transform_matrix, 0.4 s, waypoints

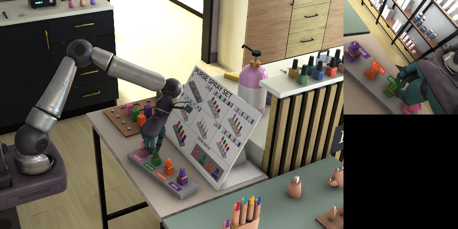R 471 -136 84, 0 -2 -100, -91 -42 1, 8, tips 14 37 124, 25 61 125, 6 59 124, -10 43 56, -22 42 51. Base. Camera -84 -1344 1033, 39 76 -51, 89 -45 1
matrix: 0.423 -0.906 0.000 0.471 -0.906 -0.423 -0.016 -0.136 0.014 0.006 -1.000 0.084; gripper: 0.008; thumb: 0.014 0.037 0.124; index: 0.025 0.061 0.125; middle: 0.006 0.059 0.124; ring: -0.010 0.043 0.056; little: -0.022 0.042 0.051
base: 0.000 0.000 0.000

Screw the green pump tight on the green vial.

matrix: 0.281 -0.960 -0.003 0.471 -0.960 -0.281 -0.003 -0.136 0.002 0.004 -1.000 0.083; gripper: 0.000; thumb: 0.019 0.050 0.120; index: 0.022 0.049 0.121; middle: 0.006 0.056 0.123; little: -0.021 0.041 0.051
